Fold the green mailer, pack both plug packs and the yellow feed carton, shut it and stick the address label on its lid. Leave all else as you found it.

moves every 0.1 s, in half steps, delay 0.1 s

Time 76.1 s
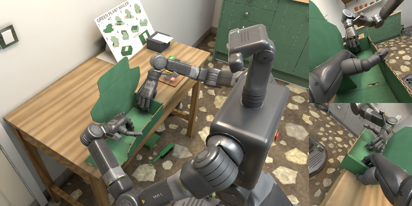C543 R490724481499600497450497414021t515536623i521573625m504573625r487572622l473569609e571703509 L468727442544587521467537413013t607469573i521443626m504439625r488434621l461380589e478715352

R501496504491500506500t504530485r501494499
R500496500489500506500i500482495m500491497r501495499l500498500
R498496498489500506500t504526487r500495499
R497494496489500506500r500496499l500498500
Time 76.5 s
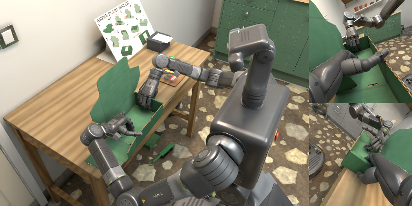C543 R491724482495599491450489414006t515544621i521564624m504566623r488566621l473568609e574704509 L469726442544587520467537413014t608470573i521443626m504439625r488434621l461380589e478715352

R497494494491500506500t503523488i499488496m500496499r500498500l500497499
R497494494491500506500t503524488r500498500
R497494496489500506500i499488496
R497494496489502506500r500498500l500499500
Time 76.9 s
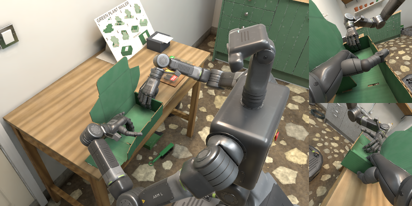C543 R491724482492599485451483415004t515544621i521563624m504564623r488564621l473566609e575706508 L468726442544587521467537413014t608471573i521443626m504439625r488434621l461380589e478715352

R495494497494502503500r500497500
R495494495502502500500
R495494495508502497500r500497499
R495496493510502496500m501496499r500496499
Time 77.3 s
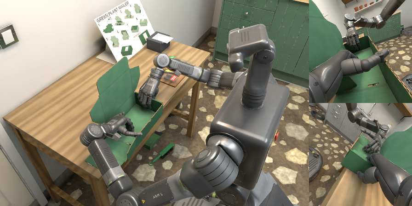C543 R491724482492599485451484415004t515545622i521563624m504564623r488564621l473567609e575706508 L468726442544587521467537413014t608471573i521443626m504439625r488434621l461380589e478715352

R493498493509502494500t503523488
R493500493507502495500m500495498
R495498495506500497500l500499500
hold
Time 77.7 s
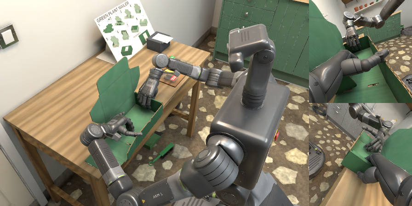C543 R491724482496600492450491414004t515544622i521563624m504564623r487564621l473566609e574704509 L468726442544587521467537413014t608471573i521443626m504439625r488434621l461380589e478715352

Rt503525488i499486496m500494498r501495498
Rl500499500
Ri500486495
R497500494494502503500t503519491i500489496m501495498r500497499
R497502496487502508500t502515493i500492497m501497498
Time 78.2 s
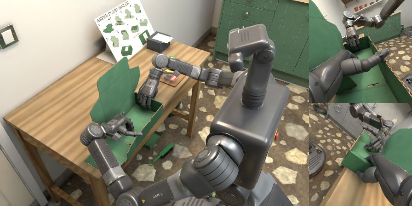C543 R491724482496600493450492414004t515544622i521563625m504563624r488563621l473565609e573704509 L468726442544587520467537413014t608470573i521443626m504439625r488434621l461380589e478715352

R497504496480500512500t501512495i499494498m500498499
R498504498478500514500t501510496i500495498r500498499
R497508496480500512500t501509497i500496499m500499500
R497512496487500508500t501509497i500498499
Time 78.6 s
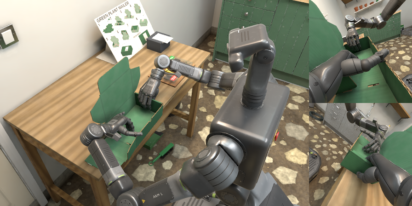C543 R491725482489598481451478416005t515542623i521562624m504563623r488563621l472566609e576707508 L468727442544587520467537413014t608470573i521443626m504439625r488434621l461380589e478715352

R497520496490502504500t501509497r500499500l500499500
R497526496492502503500t501509497i500499500m500501501
R497532496492502503500l501499500
R497536496492502501500t501512495i500497499l501499500
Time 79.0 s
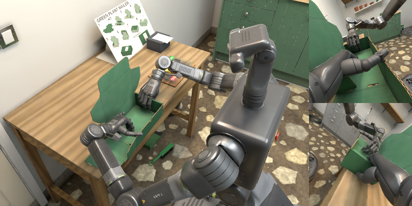C543 R490726482485596477453473416007t515541624i521563624m504564624r488563621l472568609e578708507 L469726442544587520467537413013t607469573i521443626m504439625r488434621l461380589e478715352

R497536496l501499500
R499536496i500498499l500499500
R499536496493502497500l500499500
Rt501512496l501499500
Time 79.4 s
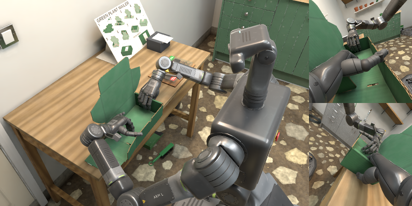C543 R490726482484596476453471417008t516540623i521562624m504564624r488562621l472571609e578709506 L469726441545587520467537413013t607469573i521443626m504439625r488434621l461380589e478715352

hold
Rl501499500 Lt494479505i502481502m500474506r498475503l499497496
Lt481449500i504442494m500422490r495426482
Lt464436496i505422474m501420480
Lt451447497i504443473m501448476r498460479
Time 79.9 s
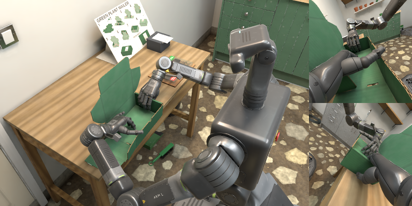C543 R490726482484596476453471417008t516540623i521563624m504564624r488562621l472573609e578709506 L469727442544587521467537413021t603448576i523418628m503404632r485400624l460378586e478715352

Lt467474501i502474481r500489490
Lt485492502i501492492m500490490r500493492
Lt493497501i500495494
Li500496496
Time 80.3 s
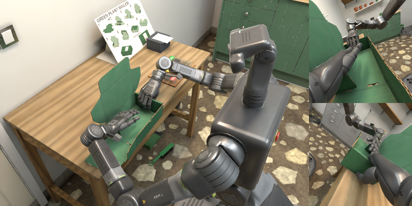C543 R490726482484596476453471417008t516540623i521563624m504564624r488562621l472573609e578709506 L469727442544588521467537414027t560398574i527360601m504351606r483358601l460377585e478715352

Lm500499499
R499532496t500509497l500499500
R499524496t500503499i500499500 Lt500500501
R499520496495502497500t500499500i500501500r500501500l500501500
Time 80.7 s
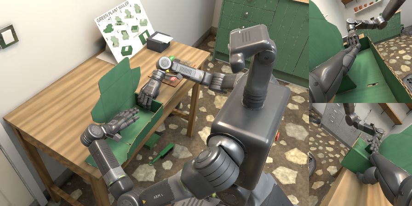C543 R490726482484596476453471417008t516540623i521563624m504564624r488562621l472574609e578710506 L469727442544588521467538414029t556396574i527356597m504346602r483355597l460377585e478715352

Rt500499500i500502500m500502500r500502500 Lt501501500
Rt500499500i500502500m500503500r500503500l500502500
Rt500499500i500502500m500503500r500503500l500502500 Lt499500500
R498500500500500500500t500493500i500506500m500506500r500506500l501503500 L498500500500500500500
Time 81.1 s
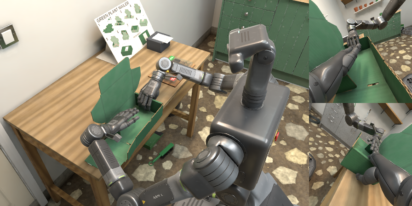C543 R490727481484596475452471417014t515536624i521565624m504566624r488565621l471577608e579710506 L468727442543588521467538414030t557397574i527356597m504346602r483355597l460377585e478716352

Rt500481500i500515501m500511500r500511500l500510501
Rt500479500i500518501m500509501l501509501
R502502500t500482501i500509501m500504501r500506501l502505500
Rt499484501i500499500l502503499 L502500500
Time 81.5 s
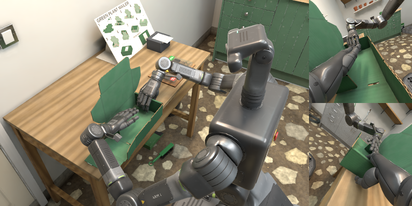C543 R489726482483596476453471417040t516525623i521582625m504576625r488575621l472587609e579710506 L468727442542588521466537414030t555396574i527356597m504346602r483355597l460377585e478716352

Rt499485501i500495500l501500500
Rt499485501i500495500l499498500
R504508499500500498500l499496500 L502504500499500496500
R506516499497500496500t499486501l499497500 L502512498498500490500
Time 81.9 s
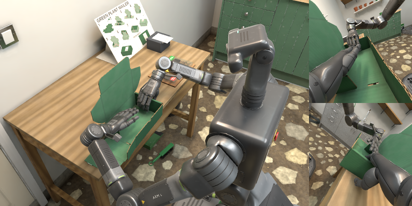C543 R490726481483596476452471417042t515519623i521577625m504576625r488577622l473586609e579710506 L468727442543588521466537414030t555396574i527356597m504346602r483355597l460377585e478715352

R510518498495500495500t500487501l500496500 L502516498498500486500
R508512499497500494500l500495500 L502518498
R504504499t503486502l500495500
R502496500502500498500
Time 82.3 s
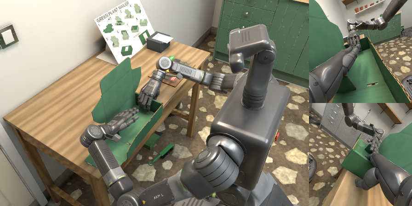C543 R491726481485596475452471417043t512518623i521576625m504576625r488577622l472580609e579710506 L469727441545587522468538414030t555396574i527356597m504346602r483355597l460377585e479716352

R500486500504502497500t504488502
R498470500505502495500t503493501
R495450497505500495500t501503500 L500512498498502488500
R495432495507502495500t499510499 L503500493
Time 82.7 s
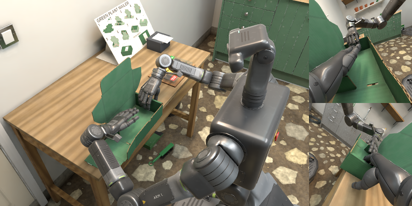C543 R491722481488597478450474417056t516505626i521576625m504576625r488577622l472579609e578708507 L469727442544587522467538413030t555396574i527356597m504346602r483355597l460377585e479716352

R490424490511506492500t499511499 L503484483499500494500
R480424479516514489500 L506460462502492510500
R467436461520522486500 L502444441504486526500
R453460437523530482500 L493446422505484530500
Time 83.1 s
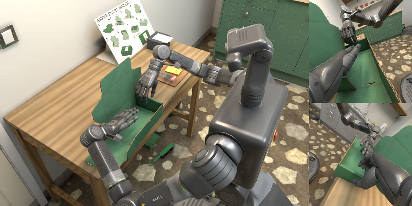C543 R488708479492599487444485419044t515517625i521576625m504576625r488577622l472579609e572701510 L469722437540589523468537412030t555396574i527356597m504347602r483355597l460377585e479716348

R443492427521536482500 L477464413502488526500
R443536429514532487500 L458482408501490518500
R453568441506526497500 L447494406500492514500
R470584456502516500500 L445500404500494510500
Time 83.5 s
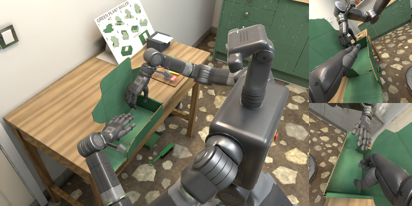C543 R478709466501600500427501431044t515517625i521576625m504576625r488577622l472579609e558696506 L462716420522594527470533410030t555396574i527356597m504347602r483355597l460377585e479713331

R483582471500510500500 L445500404500494510500
R493576483502504500500 L445500406498494511500
R499564492502502500500 L453504407498494511500
R502550498 L476510409498496511500
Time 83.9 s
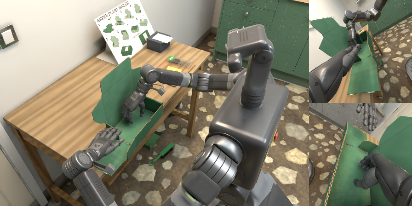C543 R474725461502600501423502436044t515517625i521576625m504576625r488577622l472579609e558704501 L451717401514595528472531409030t555396574i527356597m504346602r483355597l460377585e482708317

R502534502 L503520412499498508500
R505530503 L536530417499500506500
Rm500503501 L555540421499502504500
Ri500503501 L564542422497504505500
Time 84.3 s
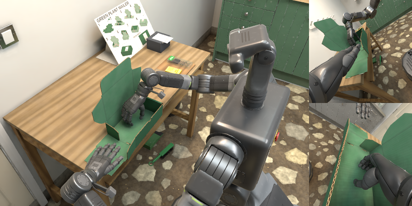C543 R474727460500600501423501436043t515516624i521574625m504574625r488577622l472579609e559705500 L453721383508596528471529409030t555396574i527356597m504347602r483355597l460377585e491705303

Rt500502500m500504501 L569544429497504505500
L574548447
Ri500504501m500505501 L575550475
L567542515
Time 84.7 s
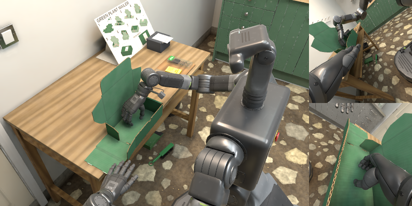C543 R474727460500600500423501436043t515517624i521574625m504575625r488577622l472579609e559705500 L467730370506596527469528409030t555396574i527356597m504347602r483355597l460377585e509706291

Rt500502500i500505501 L556530545498502500500
L546518565
Ri500505502 L536512567500500500500e498524523
Rm500504502 L520506543
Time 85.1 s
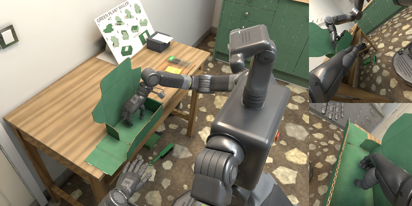C543 R474727460500600500423500436043t515517624i521575625m504576625r488577622l472579609e559706500 L478736379506596526468527409030t555396574i527356597m504347602r483355597l460377585e516710291

Rt500503501i500506502
hold
R505532503i500507501 L498498502
Ri500507501
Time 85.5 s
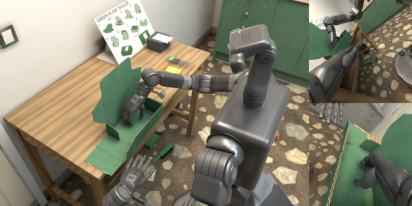C543 R474727460500600500423500436043t515517625i521574626m504577626r488577622l472579609e559706500 L480736382505596527469527409030t555396574i527356597m504347602r483355597l460377585e516713293

Rt500502500i500508501
Rt500502499i500508500 L478500512
L451498525498502500500
Ri500508500m500502500 L431498536
Ri501508501 L428496543
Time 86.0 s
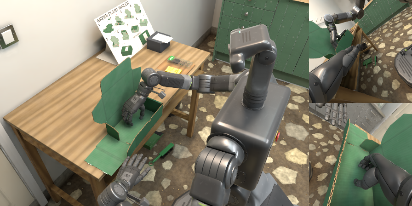C543 R474727460500600500423500436044t515517624i521575625m504577625r488577622l472579609e559706500 L475736385506596526468527409030t555396574i527356597m504347602r483355597l460377585e512713295

Ri501509501m499501501 L431496544
L433496546r500501501
L440494553r498501501
Rm500500501 L454494561r497501501
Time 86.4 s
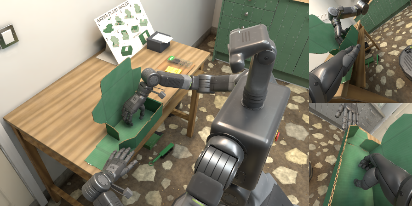C543 R474727460500600500423500436044t515517624i521575625m504577625r488577622l472579609e559706500 L461736393506596526467526409030t555396574i527356597m504347602r485356598l460377585e499714305

Rt500503500i501510501 L479494567r497499499
L504494570r499499499
L530496568r500499499
L547498559m499499499r501499500
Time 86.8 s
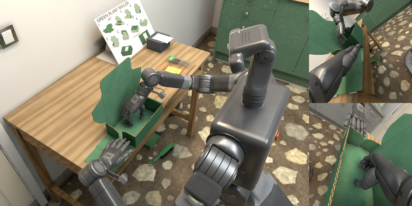C543 R474727460500600500423500436044t515517624i521575625m504577625r488577622l472579609e559706500 L459734406506596526468526409029t555396574i527356597m505347603r482356598l460377585e491716315

Ri501511501m499499501 L542500542i500499499
L521500519i501499498
L505500505i502499498r500500499
Ri501511501 Lr500501500
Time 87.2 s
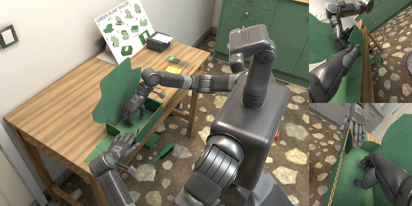C543 R474727460500600500423500436044t515517624i521575625m504577625r488577622l472579609e559706500 L465734412505596526468526409030t555396574i525357597m504346602r482355598l460377585e492719319

Li502500499
Ri501512501m499498501
Rt500503501 Li502500501
L496502501i502500501
Rm500498501
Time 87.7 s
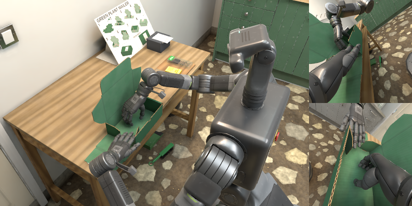C543 R474727460500600500423500436044t515517624i521576625m504577625r488577622l472579609e559706500 L465734412505596526468526409030t555396574i526357597m504346602r482356597l460377585e492719319

Rt500503500 L496502503i502500499
hold
Ri500508500
Rm500498500 Li502501501
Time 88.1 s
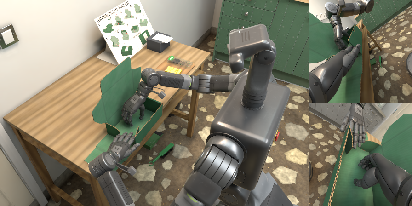C543 R474727460500600500423500436045t515517625i521578626m504577626r488577622l472579609e559705500 L465735412505596526468527409030t555396574i527357596m504346602r482356597l460377585e492719319

Ri500507500 L493500495
Rt500503499i500504500m500497500 L477498475
L462496454i501501501
Ri500503500 L454496443e498486474
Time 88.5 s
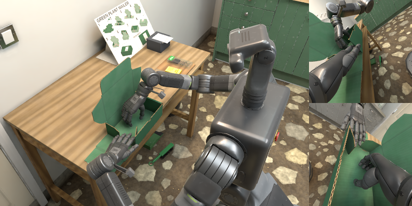C543 R474727460500600500423500436046t515517624i521580625m504576625r488577622l472579609e559705500 L462734409505596526468527409029t555396574i528357597m504346602r482356597l460377585e492718318

Rt500505499i500502500m500498500 L457498440500500498500i500499500
Rt501510499i499497500 L469498438500498498500i499499499
Rt501516498i499493500m500496500 L488498433501494496500
Rt502522496i499490499m500495499 L515500422505488495500
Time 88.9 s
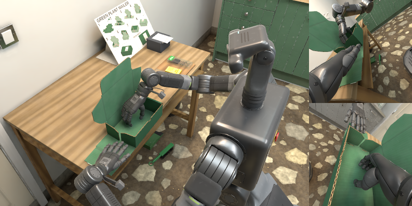C543 R474727460500600500423500436046t515517624i521579625m504576625r488577622l472579609e559706500 L455734397506596527469527409030t555396574i527357597m504346602r482356597l460377585e492715312

Rt502519497 L540504416507486493500
Rt500490502i500497501m500501501r500499500l500499500 L559510419507486493500
Rt499483503i500500501m501505501r500500499l501500500 L565520430505488495500
Rt499484503i500500502m501506502 L560538449502488498500
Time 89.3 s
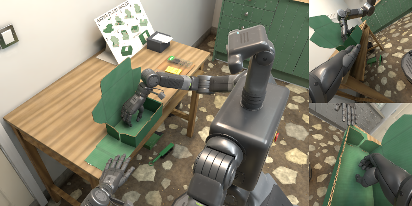C543 R473727459499600499423498436029t516531622i521576625m504572624r488576622l472578609e559706500 L464735381507594533479533408030t555396574i527357597m504346602r482356597l460377585e506713297

Rt499485502m500506501r500501500l500501500 L549558469500490498500
Rt498485502i501499501 L532580495500488498500
Rt498485501i501498500 L518584509500488498500
Rt498486501 L508556513
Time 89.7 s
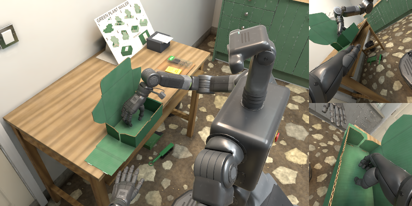C543 R473727460499600499423499436040t516522624i521577626m504578625r488577622l472579609e559706500 L473747375505594534486535407030t555396574i527357597m504346602r482356597l460377585e524715293

Rt498486501 L501520508
Ri500498501m500501501
hold
Rm500500501
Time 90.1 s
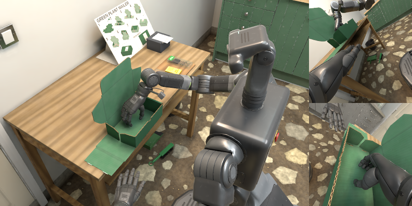C543 R473727459500600500423500437047t515516624i521577626m504577625r488577622l472579609e559706500 L473752376505594534488534407030t555396574i527357597m504346602r482356597l460377585e527717294

Ri500498500
Rt499495500
L499498504
Rt500498500i500497500
Rt500500501
Rt500501500m500499500
Rt500502500
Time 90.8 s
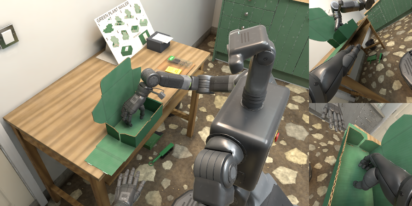C543 R473727460499600500423499436050t514512625i521577626m504578626r488577622l472579609e559706500 L473752376505594534488534407030t555396574i527357597m504346602r482356597l460377585e527717294

Rt501503500
Rt501504500 L487500518500496500500
Rt501505500i501496499m500498500 L473500541500490500500
Rt501506500 L468490548500484500500
Rt501507500 L475474541502484500500
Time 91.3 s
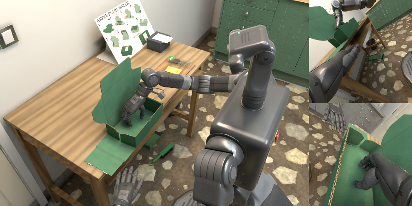C543 R473727460499600500423500436050t514512625i521578626m504578625r488577622l472579609e559706500 L471752380504594534491534407030t555396574i527357597m504346602r482356597l460377585e525719296

Rt501508500i500496500m500497500 L482454527504488501500e492506512
Rt501509499 L485440519506494501500
Rt501510499m500496500 L481434521504504501500
Rt502510499 L478438528502512500500
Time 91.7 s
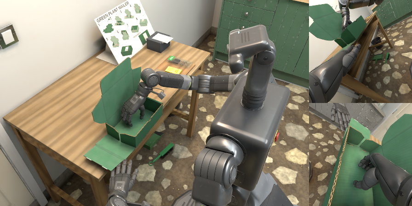C543 R473727460500600500423500436049t514513625i522577625m504578625r488577622l472579609e559706500 L467744385501593537499537407029t555396574i527357597m504347602r483356598l460377585e522720299

Rt502509499 L481442540500518500500
Rt502508500i499495500 L490446548500520498500m500499498
Rm500499501 L500454557500520498500i498501501
Rt501506500 L505462564502520498500i496500501m500496496
